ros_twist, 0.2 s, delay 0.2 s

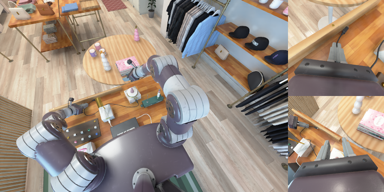R 557 -121 1026, 54 51 -67, 69 -73 0, 40. L 580 262 818, 49 -55 -67, -75 -66 0, 3. Base. Camera 3 -27 1665, 47 -20 -86, -40 -92 0

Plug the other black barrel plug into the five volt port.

right_twist: {linear: {x: 0.004, y: 0.001, z: -0.002}, angular: {x: 0.00, y: 0.00, z: 0.00}}
right_gripper: {position: 0.040}
left_twist: {linear: {x: -0.021, y: 0.029, z: 0.023}, angular: {x: -0.03, y: 0.01, z: 0.25}}
left_gripper: {position: 0.000}
cmd_vel: {linear: {x: 0.000, y: 0.000}, angular: {z: 0.00}}
